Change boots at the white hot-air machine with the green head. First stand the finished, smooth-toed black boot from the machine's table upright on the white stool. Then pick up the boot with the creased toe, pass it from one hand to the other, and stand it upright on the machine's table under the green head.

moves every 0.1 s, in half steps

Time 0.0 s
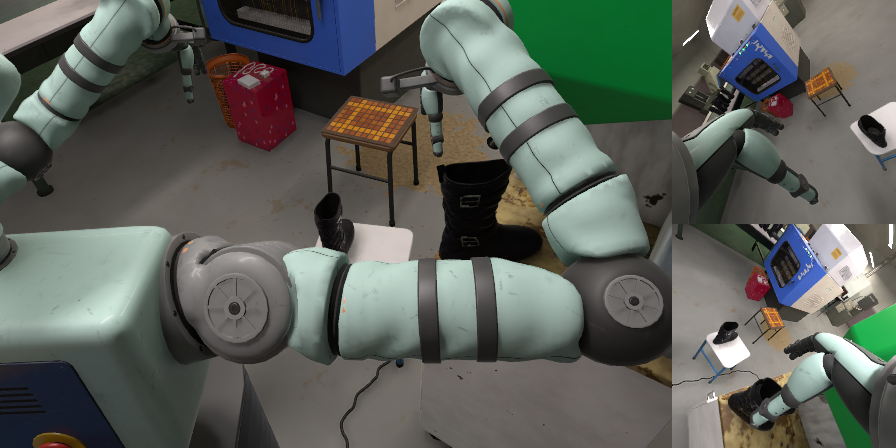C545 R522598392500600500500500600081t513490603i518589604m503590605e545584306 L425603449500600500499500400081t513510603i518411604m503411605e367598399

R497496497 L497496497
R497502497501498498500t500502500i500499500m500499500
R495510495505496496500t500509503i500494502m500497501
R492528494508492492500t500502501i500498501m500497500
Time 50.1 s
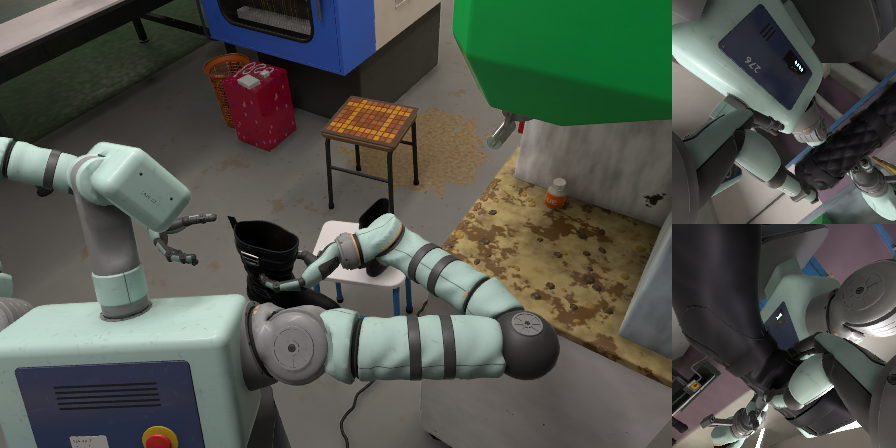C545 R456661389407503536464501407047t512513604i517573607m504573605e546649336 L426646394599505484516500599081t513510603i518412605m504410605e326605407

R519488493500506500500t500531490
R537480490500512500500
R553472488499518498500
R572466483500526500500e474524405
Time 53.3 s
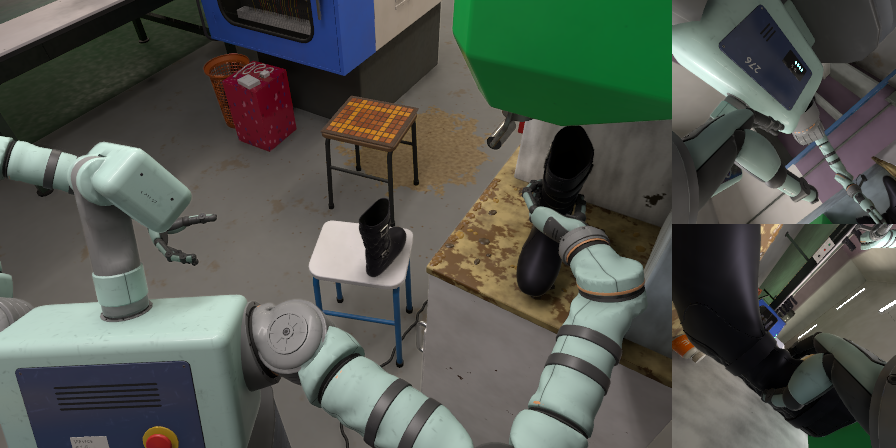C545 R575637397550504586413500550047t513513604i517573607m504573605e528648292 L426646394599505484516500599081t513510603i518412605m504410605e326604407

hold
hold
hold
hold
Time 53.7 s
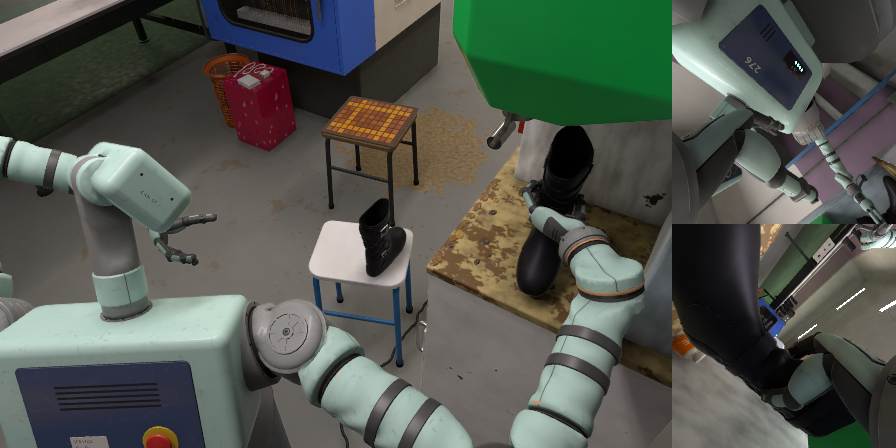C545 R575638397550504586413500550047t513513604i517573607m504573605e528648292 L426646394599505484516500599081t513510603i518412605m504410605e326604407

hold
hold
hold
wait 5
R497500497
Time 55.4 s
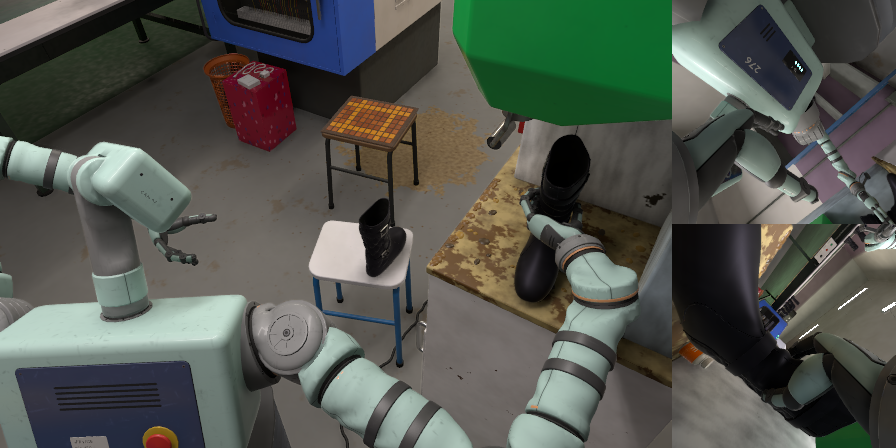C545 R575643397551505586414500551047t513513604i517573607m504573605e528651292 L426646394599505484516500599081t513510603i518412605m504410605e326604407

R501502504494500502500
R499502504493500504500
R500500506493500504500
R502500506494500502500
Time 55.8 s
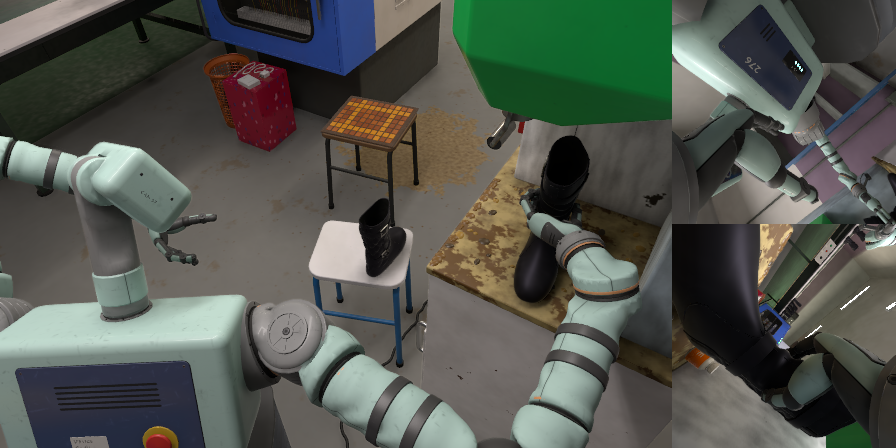C545 R576644399550510586414501551047t513513604i517573607m504573605e529648293 L426646394599505484516500599081t513510603i518412605m504410605e326604407

R501500504494500502500
R499500504495500504500
R500500506495500504500
R502500506493500504500
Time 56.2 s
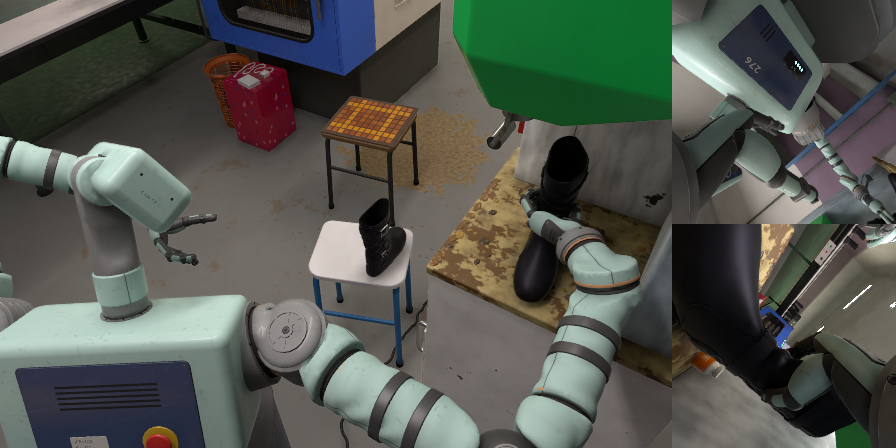C545 R577646401550515585414501551047t513513604i517573607m504573605e530645295 L426646394599505484516500599081t513510603i518412605m504410605e326604407

R501500504492500502500
R499500504494502502500
R499502502496502501500
R498504501498500501500
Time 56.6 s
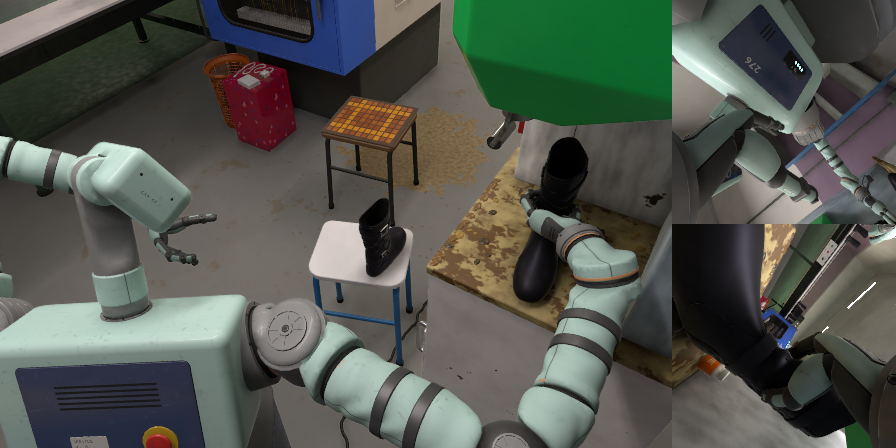C545 R577648402551519584414502551047t513513604i517573607m504573605e531643296 L426646394599505484516500599081t513510603i518412605m504410605e326604407

R498504499
R498494499
hold
hold
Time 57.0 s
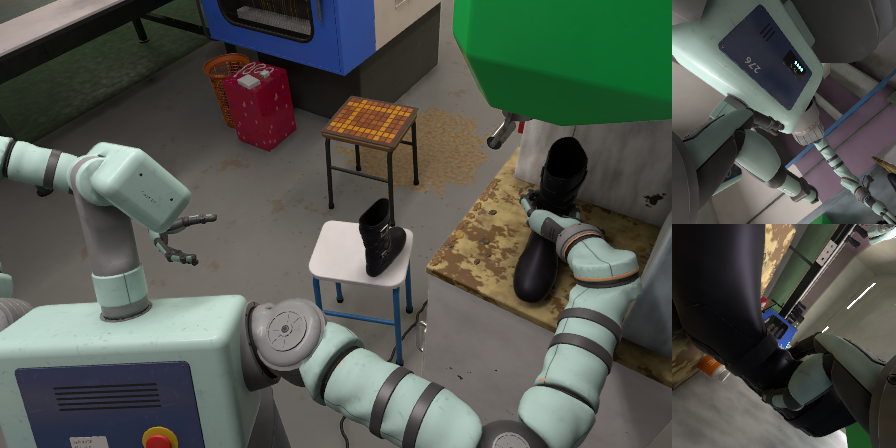C545 R577648402550520584414502551047t512513604i517573607m503573605e531643296 L426646394599505484516500599081t513510603i518412605m504410605e326604407

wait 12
Rt501530492i500487500m501484497
Rt500515498i500494500m500491499
Rt500499500i499500500m499500500
Ri500501500m500501500
R499496498t500500499i500502500m500502500
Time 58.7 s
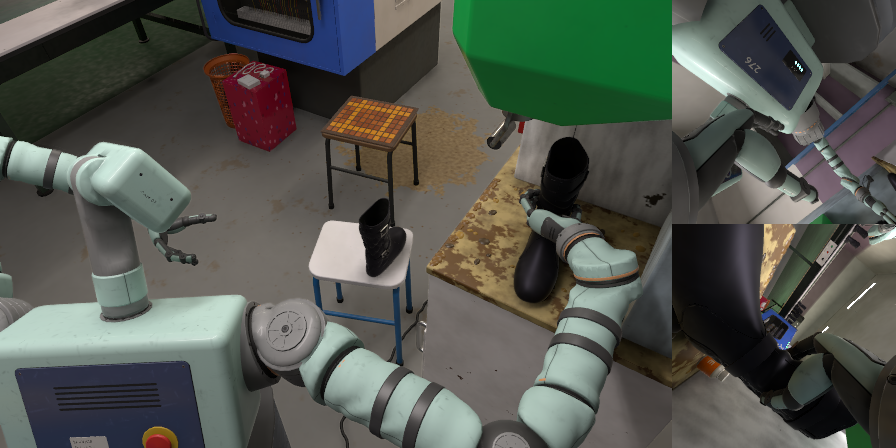C545 R577648402550519584414502551052t513509604i517574607m503574605e531643296 L426646394599505484516500599081t513510603i518412605m504410605e326604407

Rt499500499i500502500m500502500
Rt499499500i500503500m500503500
Rt500489500i500508499m500509500
Rt500481499i500510498m500513500
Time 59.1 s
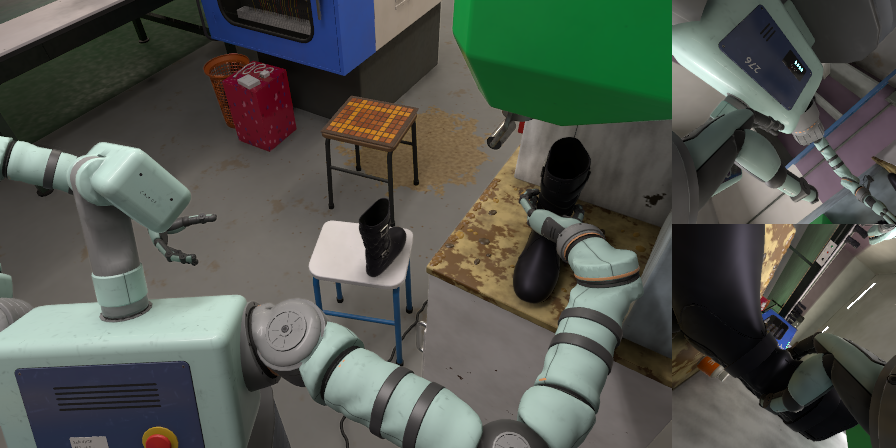C545 R577648402550520584414502551060t513506604i517578607m503578605e531643296 L426646394599505484516500599081t513510603i518412605m504410605e326604407

Rt500482499i500509498m500509500
Rt500491499i500506498m500503499
Rt500499501i501504499m500499500
Rt500503501
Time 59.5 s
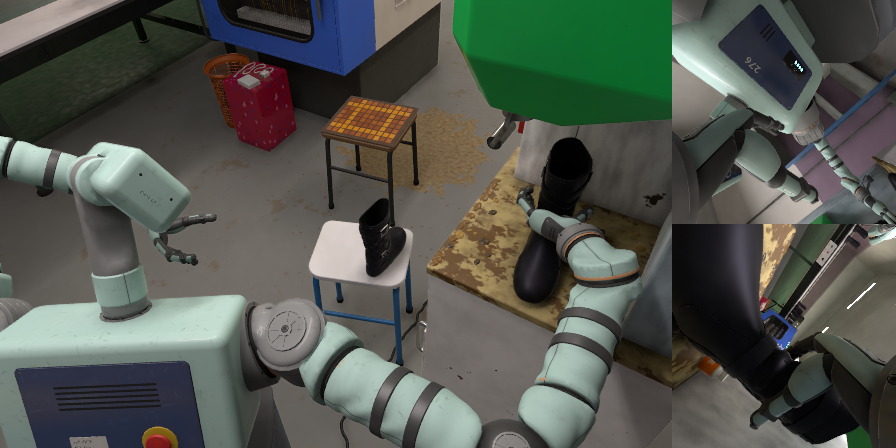C545 R577648402550520584414502551081t513490603i517586605m503586605e531643296 L426646394599505484516500599081t513510603i518412605m504410605e326604407

hold
hold
R494494491
R489492482t500501500
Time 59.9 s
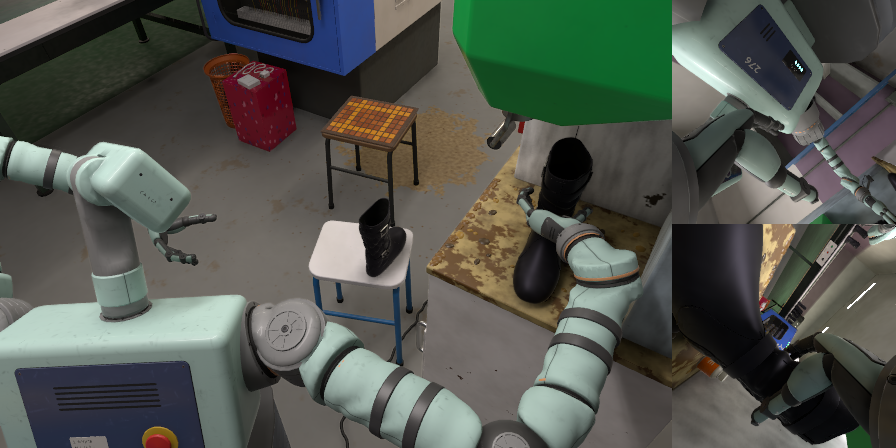C545 R577648401550520584414502551081t512492604i518588604m503586605e531643296 L426646394599505484516500599081t513510603i518412605m504410605e326604407

R478488466i500499500e484508478
R469484448i500498501e471518462
R461482432
R452480422e446518446
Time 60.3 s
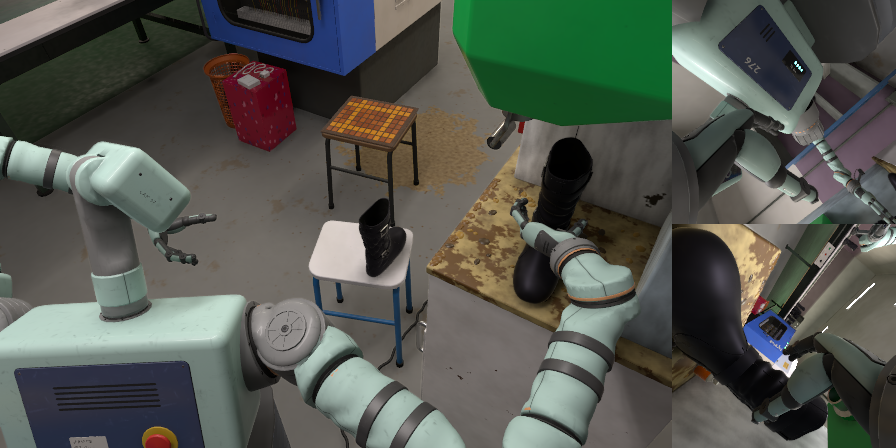C545 R571645391551519584414502551080t513493604i518586605m503586605e524645287 L426646394599505484516500599081t513510603i518412605m504410605e326604407

R450482416e440526448
R455490417
R462494428
R469498440e455518473
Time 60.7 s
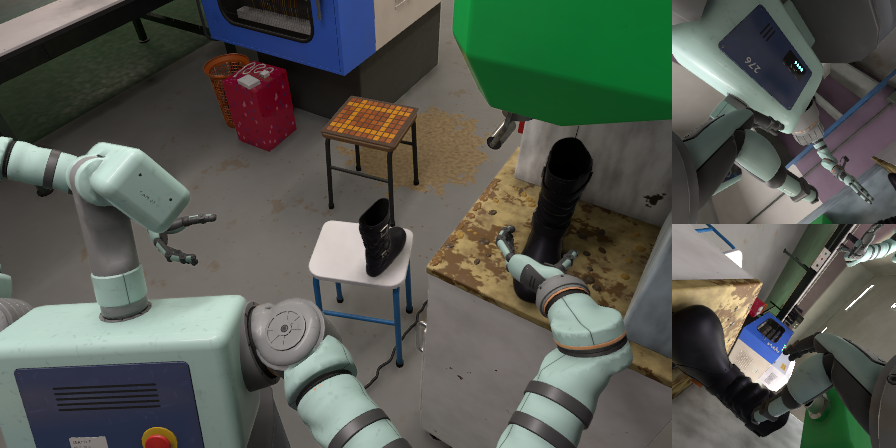C545 R561643374551519584414502552081t513493604i518586605m503586605e510649276 L426646394599505484516500599081t513510603i518412605m504410605e326604407

R478500456e471524485
R486500473e486522493
R492498486e496514499
Re500504500
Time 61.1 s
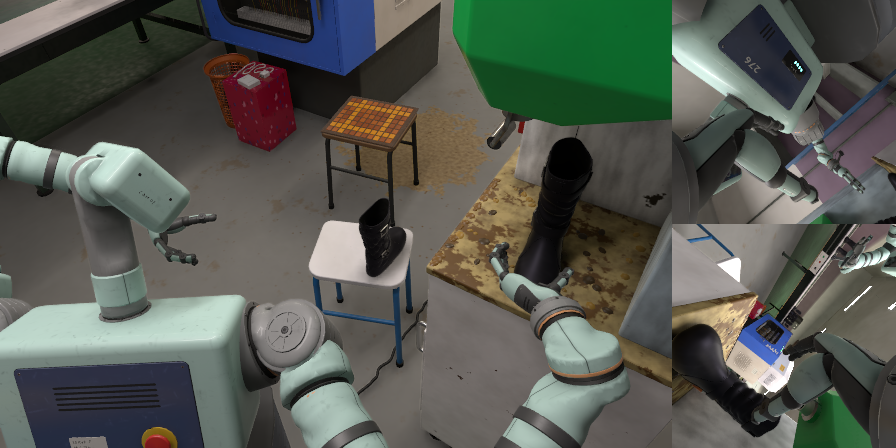C545 R558644367551519584414502551081t513493604i518586605m503586605e505654274 L426646394599505484516500599081t513510603i518412605m504410605e326604407

hold
hold
hold
hold
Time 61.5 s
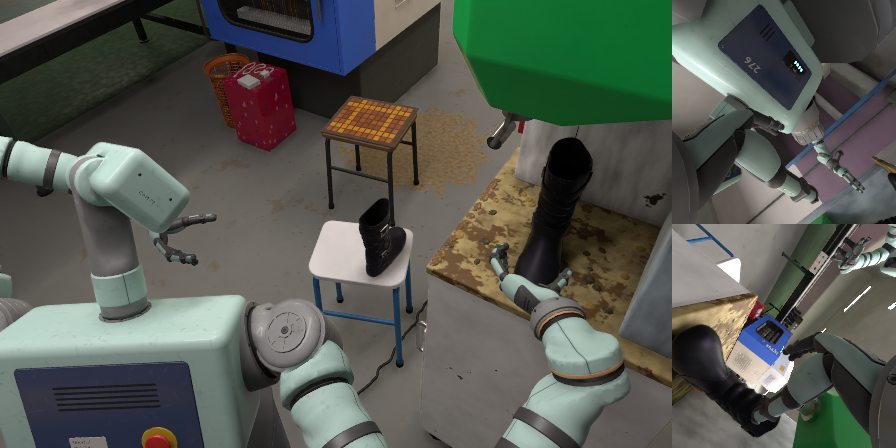C545 R558644367550520584414502551081t513493604i518586605m503586605e505654274 L426646394599505484516500599081t513510603i518412605m504410605e326604407

hold
hold
hold
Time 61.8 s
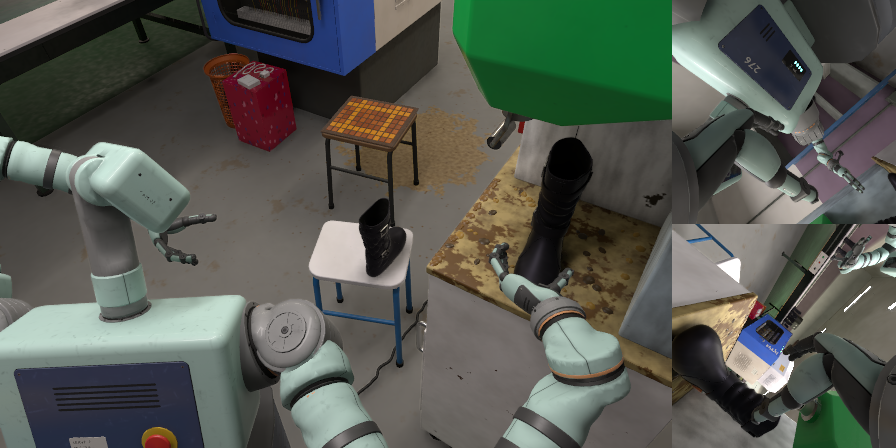C545 R558644367550520584414502551081t513493604i518586605m503586605e505654273 L426646394599505484516500599081t513510603i518412605m504410605e326604407

hold
hold
hold
hold
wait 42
done
